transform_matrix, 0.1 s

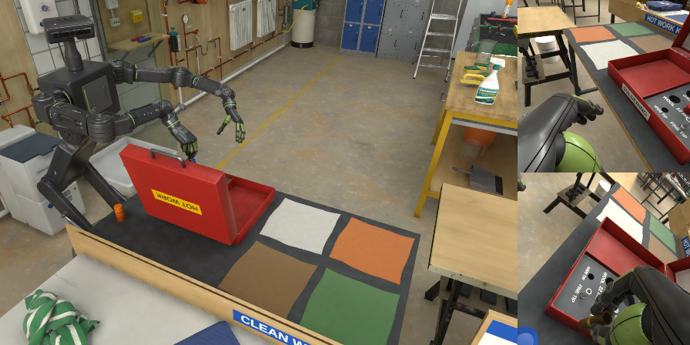R 542 -21 151, 0 1 -100, 98 -20 -1, 8, tips 15 33 124, 25 55 125, 7 59 125, -10 43 56, -22 42 51. L 642 189 149, -19 -58 -79, -96 29 2, 96, tips 15 12 123, 21 -106 124, 4 -106 125, -13 -107 122, -28 -104 102. Base. Camera 1242 -1271 996, -24 79 -56, 95 30 1
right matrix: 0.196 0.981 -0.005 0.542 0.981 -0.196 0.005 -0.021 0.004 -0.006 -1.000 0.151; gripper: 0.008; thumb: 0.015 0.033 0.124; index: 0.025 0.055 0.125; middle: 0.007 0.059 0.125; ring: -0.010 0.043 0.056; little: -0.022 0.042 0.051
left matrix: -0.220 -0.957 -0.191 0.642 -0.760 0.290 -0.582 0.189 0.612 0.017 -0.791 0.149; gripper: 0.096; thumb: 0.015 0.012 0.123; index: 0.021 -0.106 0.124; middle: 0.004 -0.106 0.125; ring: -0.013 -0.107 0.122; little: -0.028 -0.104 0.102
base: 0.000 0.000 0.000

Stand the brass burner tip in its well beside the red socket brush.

right matrix: 0.158 0.987 -0.002 0.578 0.987 -0.158 -0.005 -0.018 -0.005 -0.001 -1.000 0.153; gripper: 0.000; thumb: 0.015 0.042 0.122; index: 0.023 0.052 0.124; middle: 0.006 0.053 0.122
left matrix: -0.220 -0.957 -0.191 0.642 -0.760 0.290 -0.581 0.189 0.612 0.017 -0.791 0.149
